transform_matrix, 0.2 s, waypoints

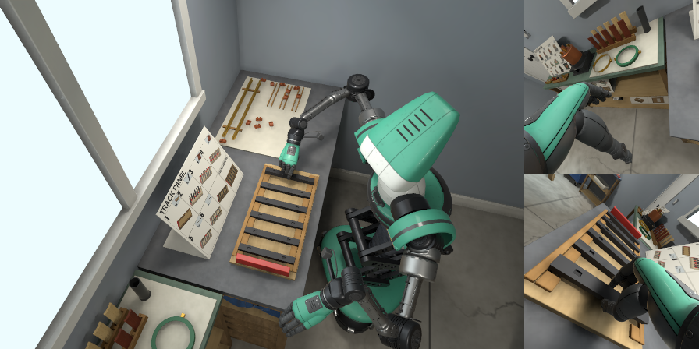R 422 -236 846, 12 15 -98, 38 91 18, 10, tips 15 30 124, 15 65 125, 7 45 63, -10 43 56, -22 41 51. L 515 386 1026, 1 -1 -100, -99 -17 -1, 96, tips 15 12 123, 21 -106 124, 4 -106 125, -13 -107 122, -28 -104 102. Base. Camera 662 646 2046, -8 -60 -80, -99 14 0
right matrix: -0.916 0.381 0.125 0.422 0.397 0.906 0.147 -0.236 -0.057 0.184 -0.981 0.846; gripper: 0.010; thumb: 0.015 0.030 0.124; index: 0.015 0.065 0.125; middle: 0.007 0.045 0.063; ring: -0.010 0.043 0.056; little: -0.022 0.041 0.051
left matrix: 0.171 -0.985 0.011 0.515 -0.985 -0.171 -0.007 0.386 0.009 -0.010 -1.000 1.026; gripper: 0.096; thumb: 0.015 0.012 0.123; index: 0.021 -0.106 0.124; middle: 0.004 -0.106 0.125; ring: -0.013 -0.107 0.122; little: -0.028 -0.104 0.102
base: 0.000 0.000 0.000

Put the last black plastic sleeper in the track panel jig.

right matrix: -0.916 0.396 0.067 0.422 0.401 0.901 0.162 -0.240 0.004 0.175 -0.984 0.840; gripper: 0.000; thumb: 0.017 0.044 0.120; index: 0.017 0.052 0.121; ring: -0.010 0.044 0.056; little: -0.021 0.041 0.052
left matrix: 0.171 -0.985 0.010 0.515 -0.985 -0.171 -0.007 0.386 0.008 -0.009 -1.000 1.026
